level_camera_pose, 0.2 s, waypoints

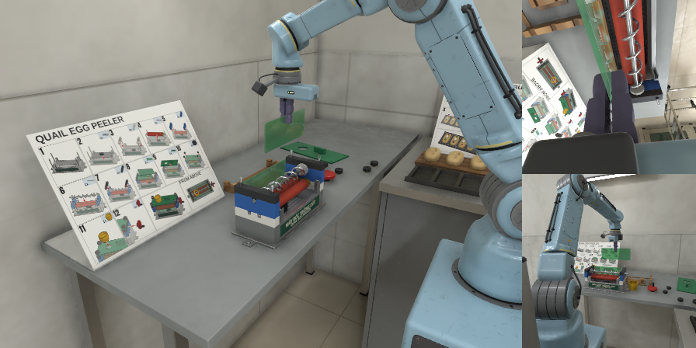R 61 227 920, -1 100 1, 83 1 -57, 3. Base. Camera 474, 0 38 93, 100 0 0
R515557480499600501583501443003 B500500500

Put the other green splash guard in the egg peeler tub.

R520558467500600501582500443000
